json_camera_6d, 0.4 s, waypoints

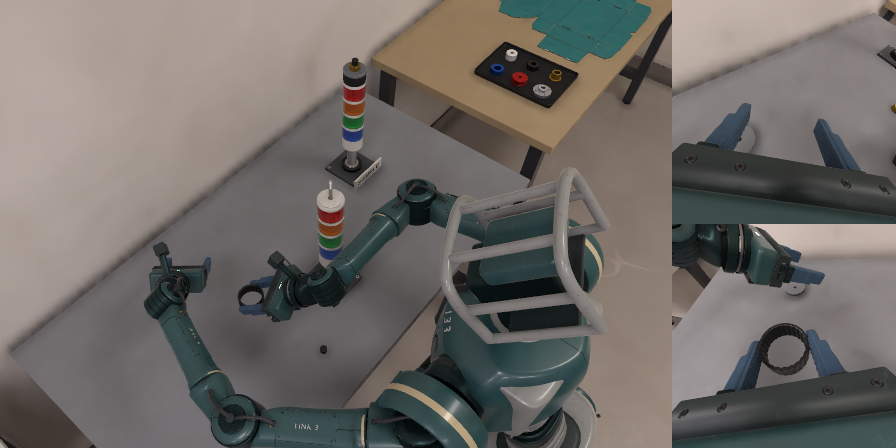R -183 158 1265, -79 17 59, 28 -76 59, 55. L -342 91 1357, -1 -30 95, 100 -1 1, 80. Base. Camera 1239, 0 -61 -79
{"right": {"position": [-0.183, 0.158, 1.265], "rotation": [-0.546, -0.626, -0.556, 0.276, -0.761, 0.587], "gripper": 0.055}, "left": {"position": [-0.342, 0.091, 1.357], "rotation": [-0.009, -0.954, -0.301, 1.000, -0.012, 0.010], "gripper": 0.080}, "base": [0.000, 0.000, 0.000]}

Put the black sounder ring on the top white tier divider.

{"right": {"position": [-0.123, 0.088, 1.210], "rotation": [-0.525, -0.677, -0.516, 0.386, -0.730, 0.564], "gripper": 0.047}, "left": {"position": [-0.392, 0.138, 1.395], "rotation": [-0.172, -0.933, -0.317, 0.954, -0.238, 0.183], "gripper": 0.080}, "base": [0.000, 0.000, 0.000]}
